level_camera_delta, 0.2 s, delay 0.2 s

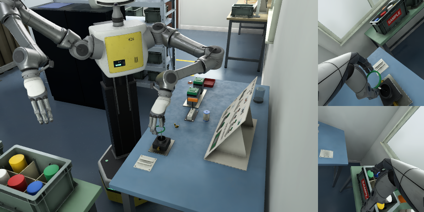R -483 552 867, 0 100 0, 44 0 -90, 104, tips 9 -10 133, 25 112 135, 7 113 135, -11 113 131. L -30 710 950, 5 100 -4, 45 2 89, 57, tips 13 -14 134, 25 -87 136, 7 -87 135, -11 -44 71. Base. Camera 841, -2 53 85, 100 4 0

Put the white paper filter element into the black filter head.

R499501499 L510555519502501500499t500499500i500500500m500501500r500500500 B500500500
